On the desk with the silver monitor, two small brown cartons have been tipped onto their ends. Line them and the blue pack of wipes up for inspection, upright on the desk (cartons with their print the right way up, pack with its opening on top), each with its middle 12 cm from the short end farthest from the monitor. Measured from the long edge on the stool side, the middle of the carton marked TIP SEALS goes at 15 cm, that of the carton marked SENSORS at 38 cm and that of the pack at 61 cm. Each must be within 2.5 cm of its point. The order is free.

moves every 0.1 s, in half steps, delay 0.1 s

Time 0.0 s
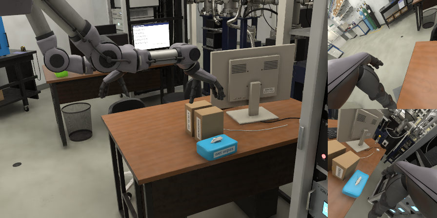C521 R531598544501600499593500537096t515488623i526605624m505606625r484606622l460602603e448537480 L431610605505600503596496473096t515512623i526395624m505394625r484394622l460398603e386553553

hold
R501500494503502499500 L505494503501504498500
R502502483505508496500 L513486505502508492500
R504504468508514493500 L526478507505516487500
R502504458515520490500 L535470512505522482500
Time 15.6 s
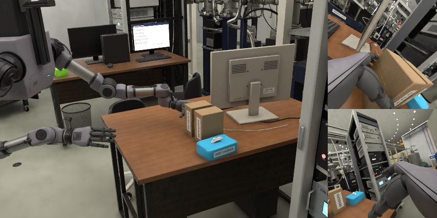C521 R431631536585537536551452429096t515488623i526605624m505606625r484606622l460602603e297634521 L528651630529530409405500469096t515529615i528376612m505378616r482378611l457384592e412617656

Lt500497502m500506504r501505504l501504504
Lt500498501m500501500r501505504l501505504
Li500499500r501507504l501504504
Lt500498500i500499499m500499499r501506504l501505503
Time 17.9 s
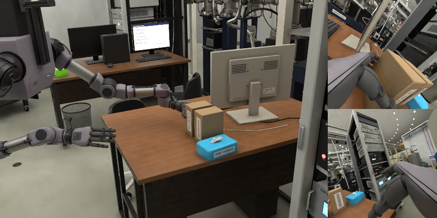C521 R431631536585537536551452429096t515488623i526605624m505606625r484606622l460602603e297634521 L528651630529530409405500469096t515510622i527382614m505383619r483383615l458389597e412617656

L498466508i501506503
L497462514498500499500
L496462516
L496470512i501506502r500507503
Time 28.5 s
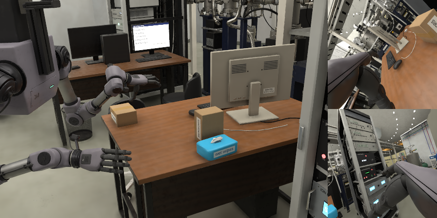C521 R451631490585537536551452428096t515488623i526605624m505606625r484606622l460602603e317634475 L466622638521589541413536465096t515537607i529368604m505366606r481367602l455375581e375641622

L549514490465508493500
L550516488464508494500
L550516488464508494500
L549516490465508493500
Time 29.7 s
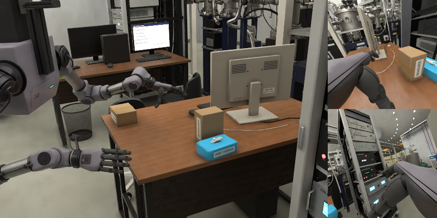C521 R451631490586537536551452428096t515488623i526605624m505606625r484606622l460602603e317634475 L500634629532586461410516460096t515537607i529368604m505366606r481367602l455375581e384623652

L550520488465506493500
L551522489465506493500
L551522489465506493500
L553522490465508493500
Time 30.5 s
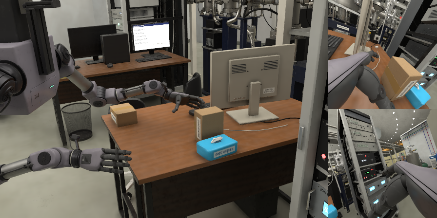C521 R451631490586537536551452428096t515488623i526605624m505606625r484606622l460602603e317634476 L522642622532550419406504465096t515537607i529368604m505366606r481367602l455375581e401624644

L547520489469506495500
L537516490475504496500
L523510495486502497500
L511506497494500499500
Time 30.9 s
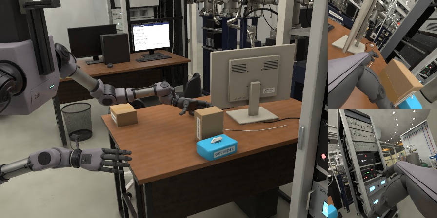C521 R451631490586537536551452428096t515488623i526605624m505606625r484606622l460602603e317634476 L531645620529531410405500469096t515537607i529368604m505366606r481367602l455375581e413621638

L504502497497500501500
hold
hold
hold
hold
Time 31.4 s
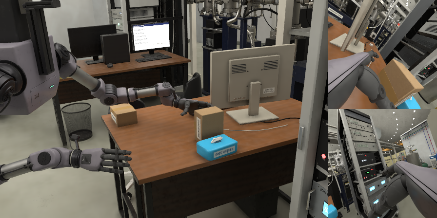C521 R451631490585537536551452428096t515488623i526605624m505606625r484606622l460602603e317634475 L532645619529529409405500469096t515537607i529368604m505366606r481367602l455375581e416620637

L499500502
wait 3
L507506488
L513510473501500498500
L517514459
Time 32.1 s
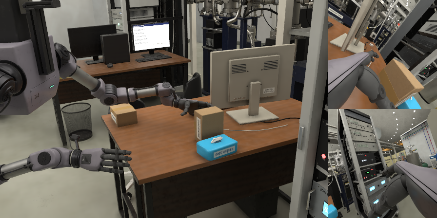C521 R451631490585537536551452428096t515488623i526605624m505606625r484606622l460602603e317634475 L532645619529529409405500469096t515537607i529368604m505366606r481367602l455375581e416620636

L519516456
L517516459500498500500
L515514465
L512512470
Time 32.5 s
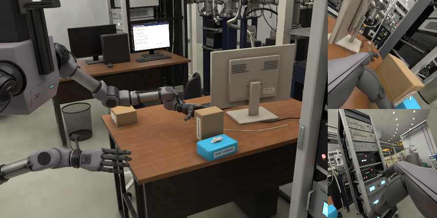C521 R451631490586537536551452428096t515488623i526605624m505606625r484606622l460602603e317634475 L536649610530529409405500469096t515537607i529368604m505366606r481367602l455375581e420621629

L511510476
L506506485
hold
hold
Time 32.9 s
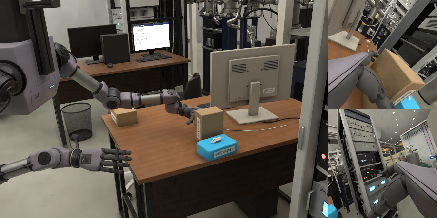C521 R451631490586537536551452428096t515488623i526605624m505606625r484606622l460602603e317634475 L538651605530529409405500469096t515537607i529368604m505366606r481367602l455375581e422621625

Lt500498501i500501502m500503502r500502502l500502503
Lt500495504i499504505m500506505r501505505l501504506
Lt500494504
Lt499495504i499506505m500505504r501505505l501504505
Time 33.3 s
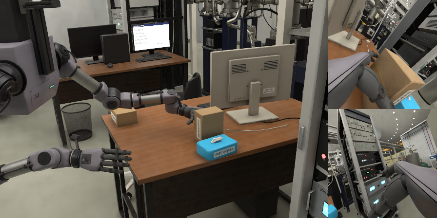C521 R451631490585537536551452428096t515488623i526605624m505606625r484606622l460602603e317634475 L538651605530529409405500469096t516536608i529368605m505368607r481368603l455375582e422621625

Lt499496504i499507505m500505504r501506505l501504505
Lt500496505i499507505m500505504r501506505l501504505
Lt500496504i500501500m500504504r501506504l501505505
Lt500496503i500499499m500505504r501506504l501505505
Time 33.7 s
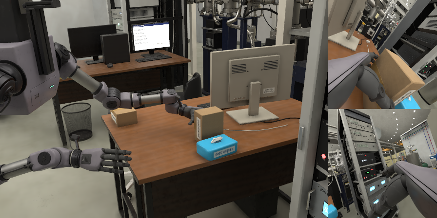C521 R451631490586537536551452428096t515488623i526605624m505606625r484606622l460602603e317634475 L538651605530529409405500469096t515529614i528376612m505376613r482376610l457382590e422621625

Lm500505504r501505504l501505504
Lt500498501m500505504r500504503l501504504
Lm500505504r500505503l501505504
Lt500498501m500500499r500500499l501504504
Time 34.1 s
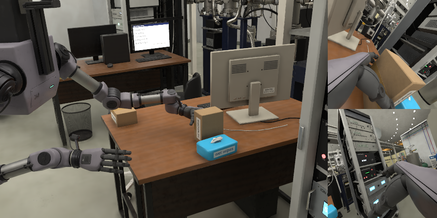C521 R451631490585537536551452428096t515488623i526605624m505606625r484606622l460602603e317634475 L538651605530529409405500469096t515525617i528375611m505381618r483381615l458388596e422621625

Lt500499500l501505503
Lt500499500m500498498l501505503
Lt500499500l501506504
Lt500497501r500499500l501505503
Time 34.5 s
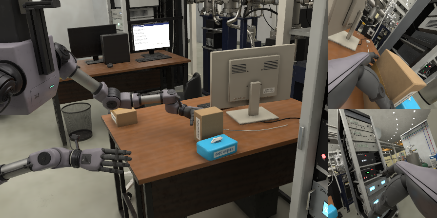C521 R451631490585537536551452428096t515488623i526605624m505606625r484606622l460602603e317634475 L538651604530529409405500469096t515523618i528375611m505381617r483382614l460396602e422621625

Lt500496502r500499500l501505503
hold
Ll501504502
Lt500499500l501503502
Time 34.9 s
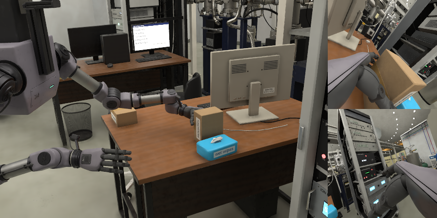C521 R451631490585537536551452428096t515488623i526605624m505606625r484606622l460602603e317634475 L538651605530529409405500469096t515520619i528375611m505380617r483381614l461402605e422621625

Ll501503502
Ll501504502
Lt500499500l501504502
Lt500499501l500502501
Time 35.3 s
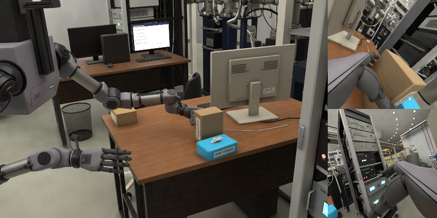C521 R451631490585537536551452428096t515488623i526605624m505606625r484606622l460602603e317634475 L538651605530529409405500469096t515519619i528375611m505380617r483381614l462407608e422621625

Ll501503501
Lt500497502l501505501
Lt500501499l501504501
Lt499504498i500501500m500501500l497486494
Lt499494502i500505503m500504501r500502501l494475487
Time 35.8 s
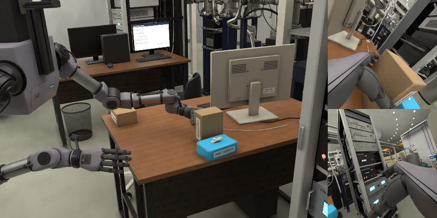C521 R451631490585537536551452428096t515488623i526605624m505606625r484606622l460602603e317634475 L538651605530529409405500469096t516518620i528375611m505380617r483381614l464413609e422621625

Lt500477505i499513507m500510504r500503501l495480489
Lt500467505i499517508m500512504r500504502l498491494
Lt501470504i499514506m500512504
Li500513505m500513503r500503501l500501501
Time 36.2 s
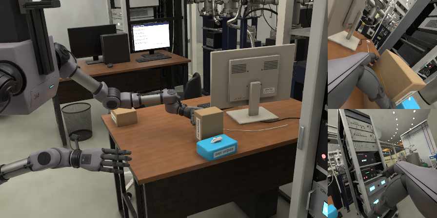C521 R451631490585537536551452428096t515488623i526605624m505606625r484606622l460602603e317634475 L538651605530529409405500469096t515512621i527382615m505383619r483383615l459391598e422621625

Li500512505r500504502
Li500512505
Li500512505
hold
Li500511505
hold
Li500511505
L500490500i500511505
L499476502499502502500i500511505r500504502
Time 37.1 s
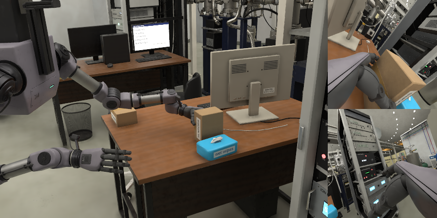C521 R451631490585537536551452428096t515488623i526605624m505606625r484606622l460602603e317634475 L538651605530529409405501468096t515512621i527382615m505384619r483384616l459392599e422622625

L498464508i500511505r500504502
L497460514i500511504r500504502
L496464516i500511504r500504502
L496472512t503473504i500511504r500505502
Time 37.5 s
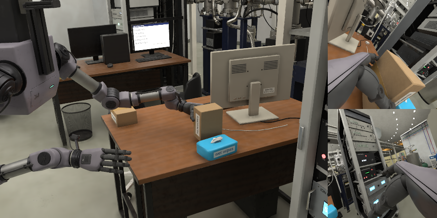C521 R451631490585538536551452428096t515488623i526605624m505606625r484606622l460602603e317634475 L538646606529529409405500469096t513512621i527383616m505384619r483384616l459392599e420622627

L497482505i500510504r499505502
Li500510504r499505502
Lt504473504i501509504r499504502
Li501509504r499504502
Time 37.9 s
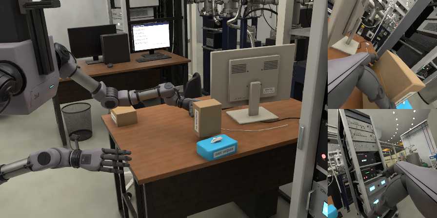C521 R451631490585538536551452428096t515488623i526605624m505606625r484606622l460602603e317634475 L537641608529529409405500469096t514512621i527383616m505384619r483384616l459392599e419622629

Li501509504r499505502
Li501510504r499505502
L502498501i501510504r499505502
L504498502i501510504r499505502
Li501509504r499505502
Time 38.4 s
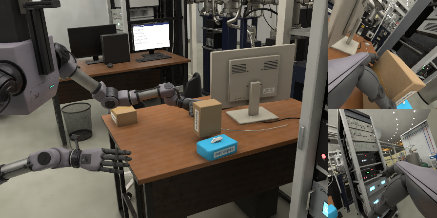C521 R451631490585538536551452428096t515488623i526605624m505606625r484606622l460602603e317634475 L537641608529529409405500469096t515512621i527383616m505384619r483385617l459392599e419622629

Lt502472504i501509504r499505502
Li501509504r499505502
Li501509504r499505502
L493496501504500500500i501509504r499505502
L480492503510500503500i501509504r499505502
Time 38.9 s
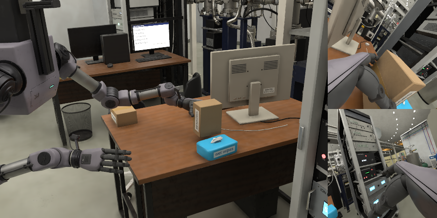C521 R451631490585537536551452428096t515488623i526605624m505606625r484606622l460602603e317634475 L537641608529530409405500469096t515512621i527382616m505384619r483385617l459392599e419622629

L461490504517500507500i501509504r499505502
L445486504524500511500i501509504r499505502
L435480506528500511500i501509504r499505502
L432478509530502512500t502472503i501509503r499505502
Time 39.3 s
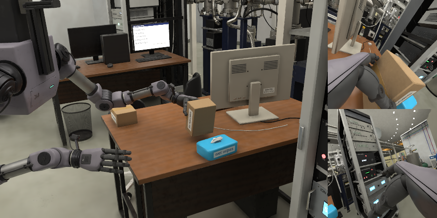C521 R451631490585538536551452429096t515488623i526605624m505606625r484606622l460602603e317634475 L527639609527545415405499469096t515512621i527382616m505384619r483385617l459392599e411626632

L430480508532502513500i501509503r499505502
L428482507534500514500i501509503r499505502
L429484505534502514500i502509504r499505502
L428486507534502514500i502509504r499505502
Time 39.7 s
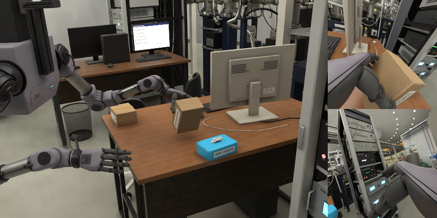C521 R451631490585538536551452429096t515488623i526605624m505606625r484606622l460602603e317634475 L511636611522567430405497468096t515512621i527383615m505384619r483385617l459392599e399628639

L431490506532502513500i502509504r499505502
L431492506532502513500i502509504r498505502
L429496505534502514500i502509504r498505502
L429500505535502515500t501472504i502509504r498505502
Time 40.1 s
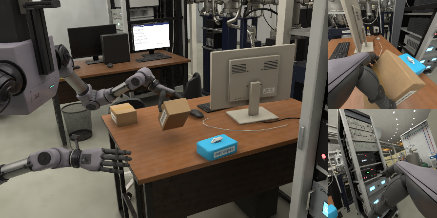C521 R451631490585537536551452429096t515488623i526605624m505606625r484606622l460602603e317634475 L496635614515585449406497467096t515511621i527382615m505384619r483385617l459392599e392628643

L429504505533502515500i502509504r498505502
L429506505533502515500t501472503i502509504r498505502
L428510507534502516500i502509504r498505502
L431514506535502515500i502509504r498505502
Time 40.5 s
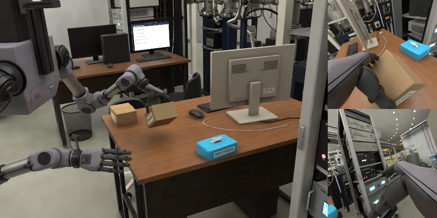C521 R451631490585538536551452428096t515488623i526605624m505606625r484606622l460602603e317634475 L480636616506596472406496466096t515511622i527382615m505384619r483385617l459392599e386632640

L430520503535502515500i502509504r498505502
L430522503534500516500t500472503i502509504r498505502
L430522503534500516500i502509504r498505502
L429524505534502516500i502509504r498505502
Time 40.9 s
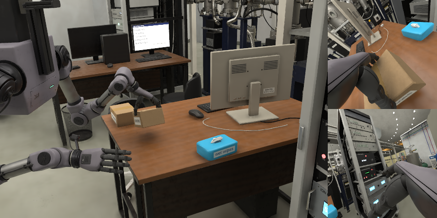C521 R451631490586538536551452428096t515488623i526605624m505606625r484606622l460602603e317634475 L464640618497600497407496464096t515511622i527382615m505384619r483384617l459392599e381640622

L432532504533502515500i502509504r498505502
L436540504531502514500i503509504r498505502
L453550502525502513500i503509504r498505502
L478556499i503509504r498506502
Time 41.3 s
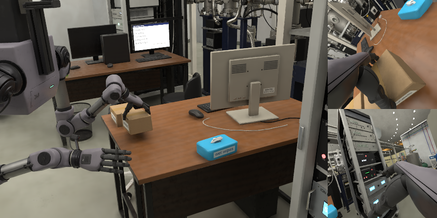C521 R451631490586538536551452428096t515488623i526605624m505606625r484606622l460602603e317634475 L449647620487597520407495464096t515511622i527382615m505384619r483384617l459392599e369645600

L496550500504500502500i503509504r498506502
L501534503i503509504r498505502
L500518500i503509504r498505502
L500508500i503509504r498505502
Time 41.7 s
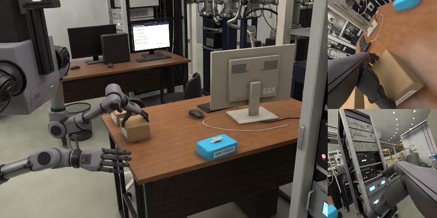C521 R451631490585538536551452428096t515488623i526605624m505606625r484606622l460602603e317634475 L448657620485596523407495463096t515511622i527382615m505384619r483384617l459392599e361644595

Li503509504r498505502
Li503509503r498505502
Li503508503r498505502
L500502500t500486503i502504502m500506502r499503501
L500500500t500499500i500499500m500500501r500500501
Lt500501500m500499500r500499500l500499500
Li500499500m500500499r500499499l500499499
Lt500499500i500500499m500500499l500498499
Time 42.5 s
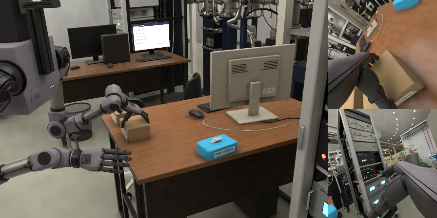C521 R451631490585537536551452428096t515488623i526605624m505606625r484606622l460602603e317634475 L448657620486596523407495463096t515514621i528380614m505382619r483383617l459392599e360644595

Lt500499499i500499499m500499498r500499498l499497497
Lt500504499i501496496m500495496r500496497
L500498500502500501500t500514495i501489491m500493493r499492493l498493494
L500490500t500520487i501489490m500489490r499492493l498490491
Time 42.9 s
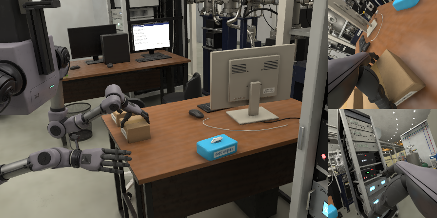C521 R451631490585537536551452428096t515488623i526605624m505606625r484606622l460602603e317634475 L447657620485596523407495463096t515517620i528377612m505379616r483380614l458390597e360644596

L501474498t501517489i501493494m500490491r499491492l497488487
L502452501m500492493r499492493
L504430502501500498500t500509493m500496497r499493494
L508416507506500494500t500504496m500498499
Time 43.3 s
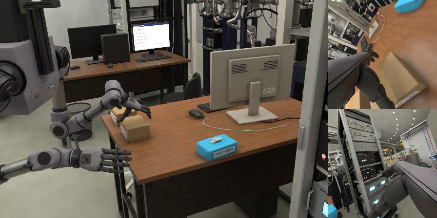C521 R451631490585537536551452428096t515488623i526605624m505606625r484606622l460602603e317634475 L448651620485596524407495463096t516534611i529368604m505369606r481371605l456379588e364645595

L517412511511500488500l499497496
L523412517514500483500
L525414521518500480500l499497496
L521430520516500484500l499497496
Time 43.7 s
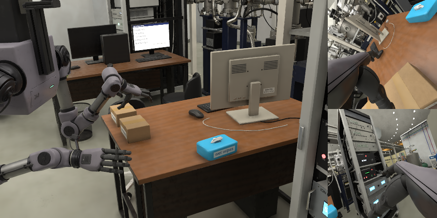C521 R451631490586537536551452428096t515488623i526605624m505606625r484606622l460602603e317634475 L452630623496595532407508464096t515537607i529368604m505367605r481367602l456377585e377645592

L516450513511500488500
L510470507507500492500
L505486503505500496500
hold
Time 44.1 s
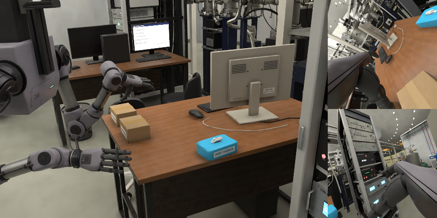C521 R451631490586537536551452428096t515488623i526605624m505606625r484606622l460602603e317634475 L455620626504592539408519465096t515537607i529368604m505367605r481367602l455375581e385644592

hold
hold
hold
L498502499
hold
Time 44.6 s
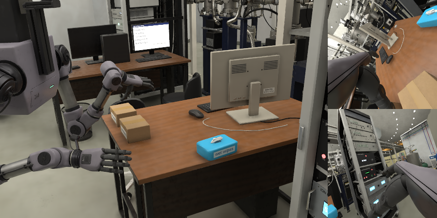C521 R451631490586537536551452428096t515488623i526605624m505606625r484606622l460602603e317634475 L455620626504592540408519465096t515537607i529368604m505367605r481367602l455375581e385643591

hold
hold
hold
B500490500
B500475500
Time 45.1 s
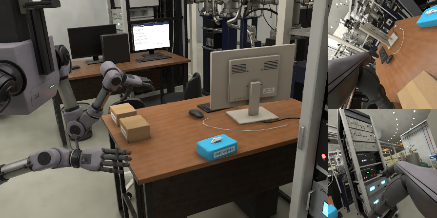C521 R451631490586537536551452428096t515488623i526605624m505606625r484606622l460602603e317634475 L455620626504592540408519465096t515537607i529368604m505367605r481367602l455375581e385644591

B500461500
B500455500
B500457500
B500471500
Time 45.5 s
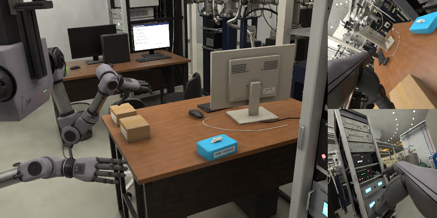C521 R449631475586537536551452428096t515488623i526605624m505606625r484606622l460602603e316634461 L454620611504592539408519465096t515537607i529368604m505367605r481367602l455375581e383644576

B500487500
hold
hold
hold
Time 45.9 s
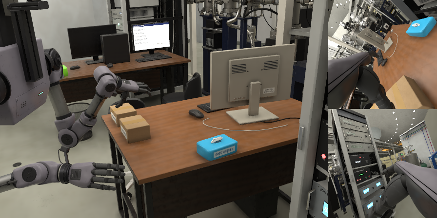C521 R448631467585538536551452429096t515488623i526605624m505606625r484606622l460602603e315634452 L453620603504592540408519465096t515537607i529368604m505367605r481367602l455375581e382644568

hold
hold
hold
hold
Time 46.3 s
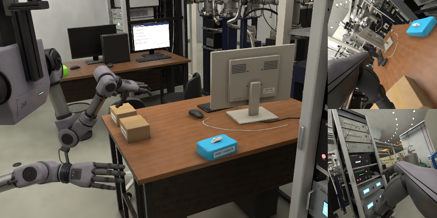C521 R448631468585537536551452428096t515488623i526605624m505606625r484606622l460602603e315634453 L453620604504592540408519465096t515537607i529368604m505367605r481367602l455375581e382644569

hold
L513504493502506501500
L530510487504514500500
L548516478506522501500
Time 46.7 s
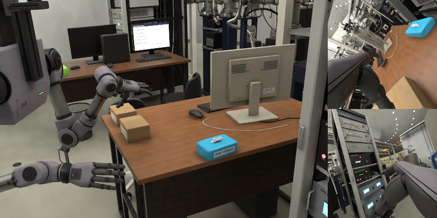C521 R448631468585537536551452428096t515488623i526605624m505606625r484606622l460602603e315634453 L455621603505591540407519468096t515537607i529368604m505367605r481367602l455375581e382643568

L561520472508528502500
L567522468508532502500
L570522467508534502500
L573522467509534500500
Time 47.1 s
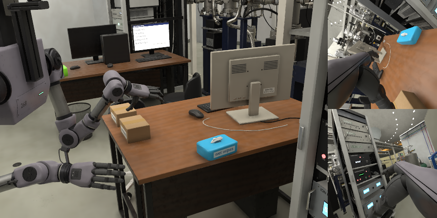C521 R448631468586537536551452428096t515488623i526605624m505606625r484606622l460602603e315634453 L469625597512589544402519490096t515537607i529368604m505367605r481367602l455375581e384643564

L572524468509534500500
L573524467509536500500
L572522468509536500500
L572522468509534500500
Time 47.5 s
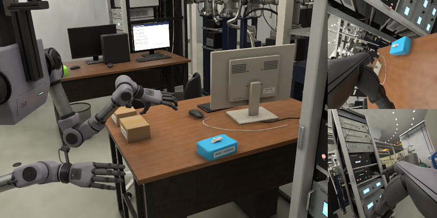C521 R448631468586537536551452428096t515488623i526605624m505606625r484606622l460602603e315634453 L485630590523586546403517517096t515537607i529368604m505367605r481367602l455375581e389642564

L572524468508534502500
L572524468508536502500
L572522468509534500500
L572522468507534499500
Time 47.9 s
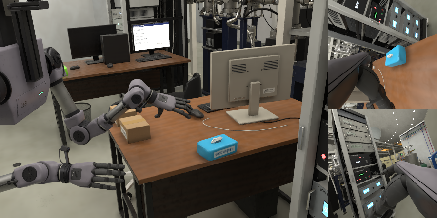C521 R448631468586537536551452428096t515488623i526605624m505606625r484606622l460602603e315634453 L501635582533583544410513542096t515537607i529368604m505367605r481367602l455375581e397639566

L573522469509536500500
L573522469509536500500
L573522469508534502500
L571522470508534502500
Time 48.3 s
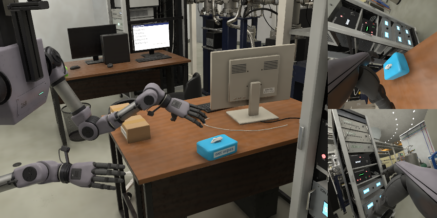C521 R448631468586537536551452428096t515488623i526605624m505606625r484606622l460602603e315634453 L515639576542581540422509563096t516537607i529368604m505367605r481367602l455375581e406635567

L571522470509534500500
L570522472509534500500
L567520473506532501500
L550514479504524500500
